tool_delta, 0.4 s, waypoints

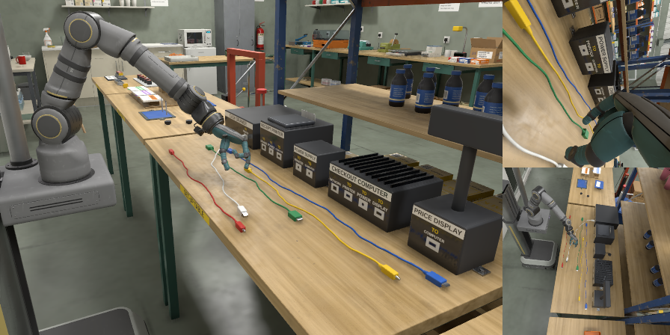R -39 363 986, 9 84 -54, 99 -4 11, 24, tips 12 14 105, 13 65 105, 6 37 62. Base. Camera 444, 0 35 94, 100 0 0

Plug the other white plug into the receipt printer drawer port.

R419498583479464476501t500500500i500500500m500500500 B500500500
